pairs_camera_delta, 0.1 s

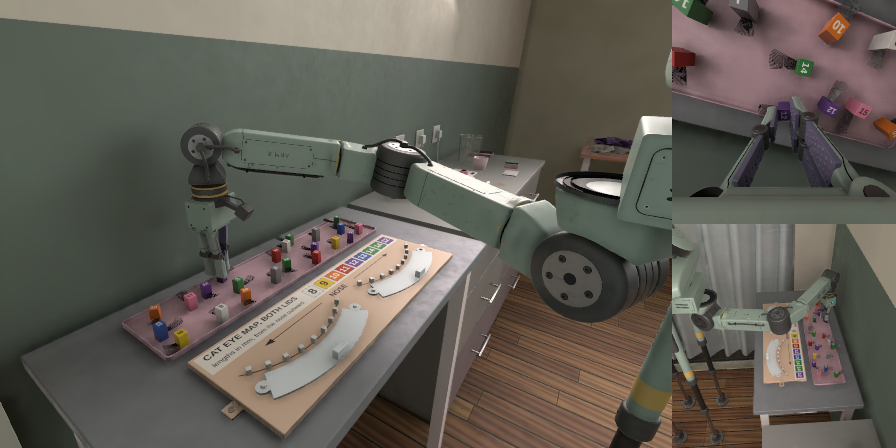R -236 84 735, 0 92 38, -33 36 -87, 15. Base. Camera 391, 1 -92 -38

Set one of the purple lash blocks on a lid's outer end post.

position x=+1 y=-16 z=-7 grip=-6 | base forward=+0 left=+0 turn_left=+0.0
